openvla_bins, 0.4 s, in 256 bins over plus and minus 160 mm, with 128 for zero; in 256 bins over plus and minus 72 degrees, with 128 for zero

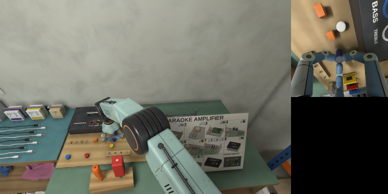R -187 235 830, 1 76 65, 71 -46 53, 19, tips 0 -18 132, 15 8 133, -16 9 132. Base. Camera 762, 0 -75 -66

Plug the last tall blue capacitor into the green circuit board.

131 106 110 128 128 128 7 128 129 127 127 127 127 129 127 128 128 128 128
